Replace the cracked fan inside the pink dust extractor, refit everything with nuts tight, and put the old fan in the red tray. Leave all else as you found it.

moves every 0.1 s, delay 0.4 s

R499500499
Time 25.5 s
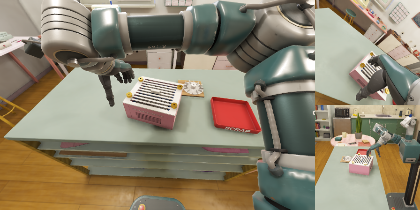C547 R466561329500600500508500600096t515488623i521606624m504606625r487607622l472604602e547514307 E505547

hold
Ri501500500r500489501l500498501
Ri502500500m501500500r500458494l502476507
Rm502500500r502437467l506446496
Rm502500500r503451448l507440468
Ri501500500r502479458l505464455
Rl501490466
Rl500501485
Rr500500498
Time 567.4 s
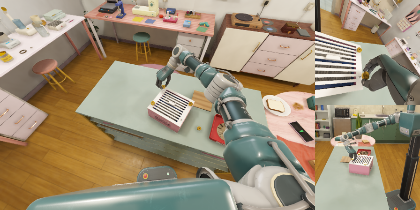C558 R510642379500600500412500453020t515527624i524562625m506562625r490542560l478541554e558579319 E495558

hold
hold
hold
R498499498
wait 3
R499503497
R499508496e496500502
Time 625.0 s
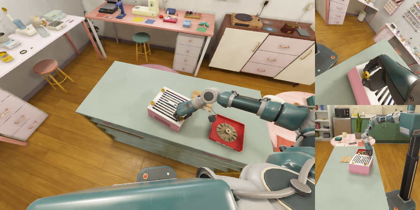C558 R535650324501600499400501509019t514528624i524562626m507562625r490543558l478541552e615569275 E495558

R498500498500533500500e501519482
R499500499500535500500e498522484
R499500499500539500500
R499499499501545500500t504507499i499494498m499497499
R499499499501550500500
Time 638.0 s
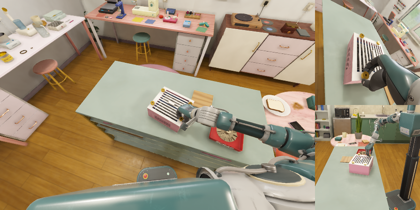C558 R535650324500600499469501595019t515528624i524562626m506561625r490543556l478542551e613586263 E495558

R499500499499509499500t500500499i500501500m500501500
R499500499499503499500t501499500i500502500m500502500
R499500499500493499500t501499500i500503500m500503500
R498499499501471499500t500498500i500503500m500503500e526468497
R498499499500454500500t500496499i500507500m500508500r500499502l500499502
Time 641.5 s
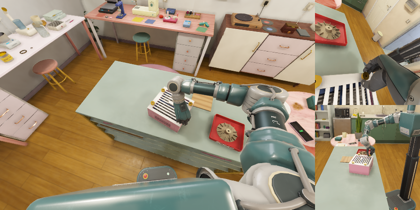C558 R536650323499600500540500409021t515524625i524561626m507560626r490540566l478539559e587578306 E495558

R499500499500553500500m500496498r500500497e526499478
R498500499500554500500t502510498i498492497m500495498r500500497l500500498
R498500499500553501500t502511497r500500497l500500498
R498500500500553501500t503512497i498492497l500500498
R499500500500553501500r500501497l500501498e529492466
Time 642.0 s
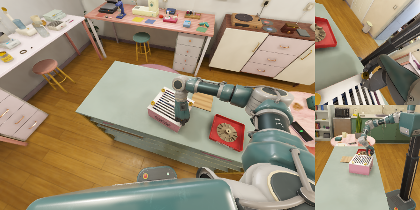C558 R535650323500600500495500400019t514527624i524560626m506561625r490540562l479540555e594578300 E495558

R499500500500554500500l500501498
R499500500500554500500
R499500500501550501500r499501499l500501499
R500500500501543501500
R500500499500537500500
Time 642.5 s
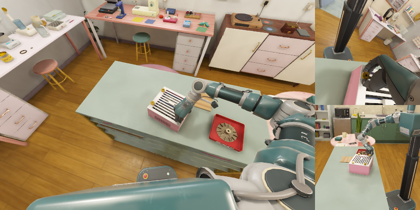C558 R535650323500600500419500441019t514527624i524560626m506561625r490540558l479540553e606576287 E495558

R499500499500534500500i498491497r500502499
R499500499500533500500
R499500499500533501500e504507483
R499500499500533501500e502516481
R499500499500536500500e499524481
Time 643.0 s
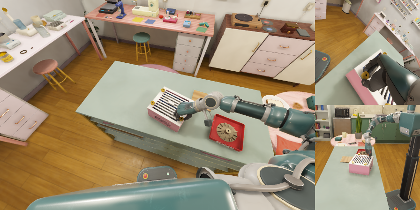C558 R535650324501600499404501529019t515527624i524561626m506561625r490542556l478542551e616570271 E495558

R500500499500540500500
R500500500500545500500
R500500500500550500500
R500499500500554500500
R500499500499555500500
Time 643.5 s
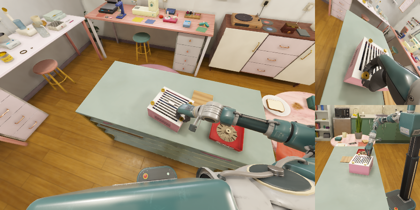C558 R535650324500600499440500580019t515527624i524560626m506561625r490543556l478542551e616579263 E495558

R500499499499545499500t501506499i499495499m500497499
R500499499500524499500t500501500i500499500m500501500
R500500499500508499500t500499500i500501500
R500500499500502499500i500502500m500502500
R498500499500491499500t500499500i500503500m500503500
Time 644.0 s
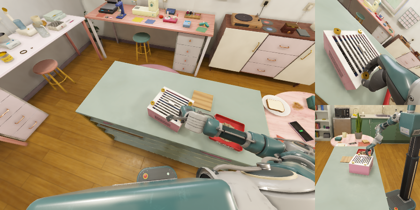C558 R535650324499600500519500598019t515527624i524560626m506560625r490543556l478542551e606599263 E495558

R497499499500470499500t500498500i500503500m500503500
R498499499500453499500t500496499i500508499m500507500r500499502l500499501
R499498498500446500500t500498499r500498506l501498505e537441496
R498498498500447500500t500501500r500499504l500499504
R498499498500452500500r500497504l501498504
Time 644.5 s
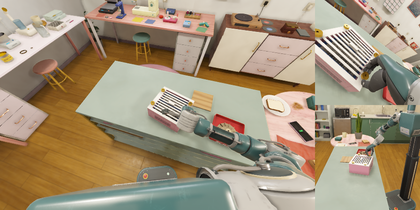C558 R536650324500600500536500593024t515524624i524562626m506563625r490543556l478542551e601604264 E495558

R497500499500456501500r500498504l501498503
R498499499501461501500l501499503e506470513
R499498499501465501500e503472517
R500499500500468500500r500501502l500500501
R500499500500468500500l500500501
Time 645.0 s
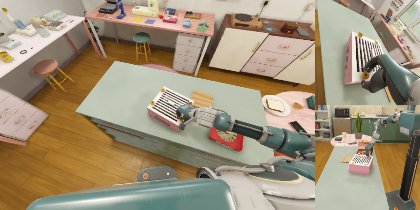C558 R535650324501600499450501587032t515523624i524570625m506570625r490541561l478540555e616580263 E495558

R498500498500467500500
R498499498501466500500
R498499498500461500500
R499499498500454500500
R498499498500448500500e479512532
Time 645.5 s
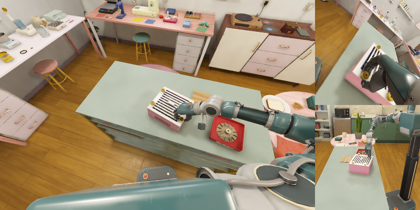C558 R535650324501600500408501539032t515523624i524570625m506570625r490540565l479539559e616571270 E495558

R498499498501446499500
R499499499501446499500
R500500498500446499500
R500500498500446499500e470505533
R500500499501446499500e470498533
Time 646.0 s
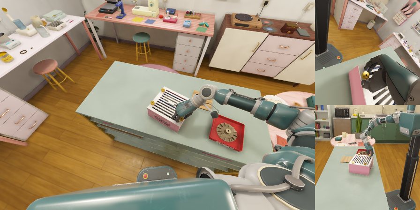C558 R535650323500600500411500454032t515523624i524570625m506570625r490540566l479539559e607577285 E495558

R500501499501446498500t500505500i500496500m500496500
R501501499501446498500
R501500499501456499500t500505500i500496500m500496500e481497517
R500500499500476499500t500499500i500496500m500496500
R499500498500492499500i500496500m500496500
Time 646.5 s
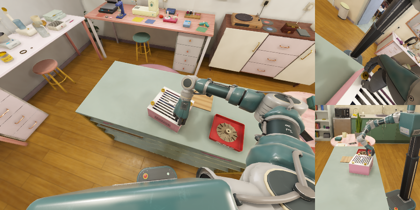C558 R535650323499600500490500400031t515523624i524570625m506570625r490540566l479539559e592579301 E495558

Ri500496500m500495500
Ri500496500m500495500
Ri500496500m500498500
R499500500i500495500m500501500
R499500500500510500500t500505499i499499500m500498499
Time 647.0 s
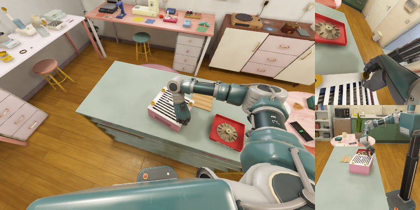C558 R536650323500600500540500409023t515525624i524563625m506563625r490540566l479539559e587578306 E495558

R499500499500530500500t501510498i499498499m500495498r500500498l500501499
R499500499500546500500t501510498i499497498m500494498r500500497l501500497
R499500499500552500500i499496498r500500497l501501497e525500478
R498500499500553500500t502509498i499495498r500500497
R498500499500553501500t502510498m500493498r500500497l500500498
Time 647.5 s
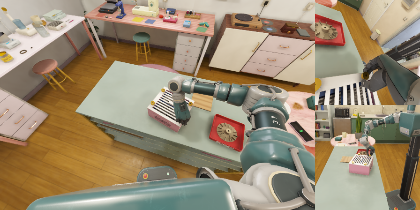C558 R536650323500600500522500402020t514526624i524561626m506561625r490540565l479539559e589578304 E495558

R499500500500553501500t502511497m500493497r500500497l500500498e530493468
R499500500500553501500r500500497l500500498
R499500500500554500500t502511498m499493497r500501497l500501498
R499500499500554500500
R499500499501550501500
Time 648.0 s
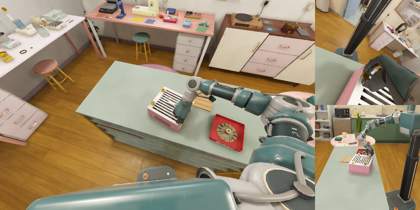C558 R535650323500600500439500421019t515527624i524561625m507561626r490540561l479540555e600578294 E495558

R500500499501542501500r500501498l500501498
R500500499500537500500
R499500499500535500500
R499500499500534501500i499494498r499502499e507499483
R499500498500533501500t500506498i499496499m500495498e504509482
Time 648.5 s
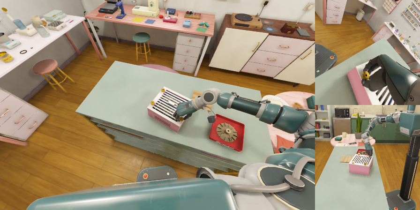C558 R535650324500600500400500503019t515527624i524561625m506561625r490541558l479541553e613573277 E495558

R499500498500534500500t500507498e502517480
R499500499500538500500t501508498i499495499m500494498e498523482
R500500499500541500500t501510498m500493497
R500500499500546500500i499494498
R500500500500551500500
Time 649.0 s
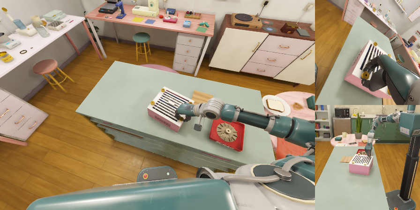C558 R535650324500600499421501562019t515527624i524561625m506561625r490543556l478541551e617572268 E495558

R500499500500553500500
R500499499500553500500i499496499
R500500499500539499500t501505499i500498499m500497499
R500500499500519499500t500501500i500501500m500501500
Rt500499500
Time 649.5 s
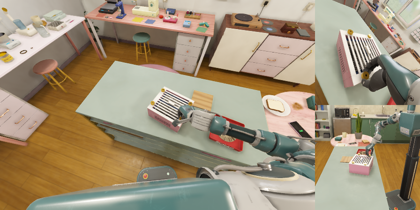C558 R535651324499600500501500600019t514526624i524560625m506560625r490543556l478541551e609594262 E495558

Rt500499500i500502500m500502500
R498499499499485499500t500498500i500503500m500503500
R497499499500464499500t500497499i500504500m500504500
R498498499500450500500t500497500i500507500m500507500r500498504l500500503
R498498498500446500500t501499500l500499503
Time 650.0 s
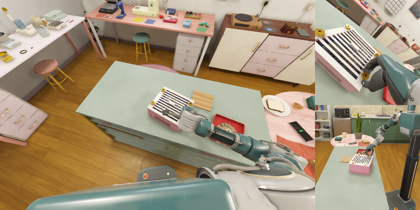C558 R536651324500600500536500593023t514524625i524562625m507562625r490543556l478541551e601605263 E495558

R498498498501449500500t501502500r500498507l501498506
R498499498501454500500r500500504l501499503
R498499498500457501500r500500504l500500503e509466512
R498499499500462501500l500500502e505470517
R499498500501466500500r500500502e502477517
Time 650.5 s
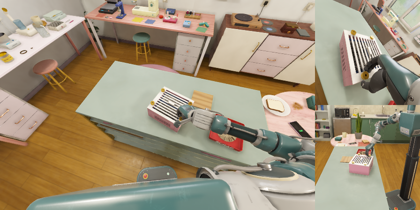C558 R535650324501600499465501594033t515521624i524569625m507569625r490541559l478541554e613587262 E495558

R499499499501468500500r500500502l501500501
R500499499500467500500l501500501
R499499498500464500500r500499501
R498499498500462500500l500499501
R497499498500456500500
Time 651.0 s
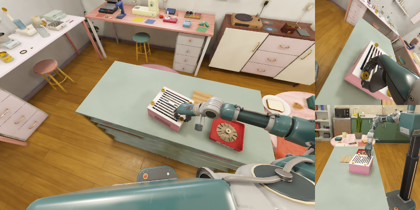C558 R535650324501600500410501543031t515524624i524570625m507570625r490541565l478540558e617571269 E495558

R498499499500450500500
R498499499500447500500e476512534
R499500498500447499500
R500500498501447499500
R500500498501446499500
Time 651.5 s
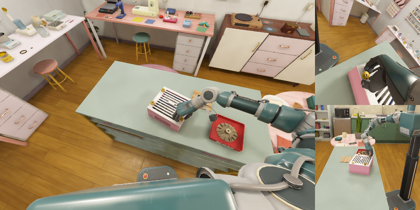C558 R535650323500600500402500478031t515524624i524570625m507570625r490540566l478539560e613574277 E495558

R500500498501446499500e471499533
R500501499500446499500t500502500i499498500m500497500
R501501499501447498500t500504500i499496500m500495500
R500501499501450498500t500504500m500495500
R500500499501468499500t500504500i500496500m500495500
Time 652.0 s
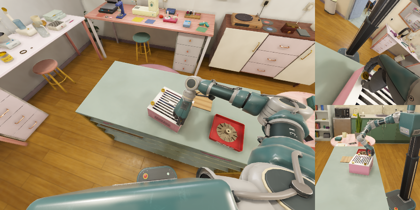C558 R535650323499600500464500407031t515524624i524570625m507570625r490540566l478539560e599580294 E495558

R500500499500487499500t500499500i500496500m500495500
Ri500496500m500495500
Ri500496500m500499500
Ri500496500
Ri500496500m500501499
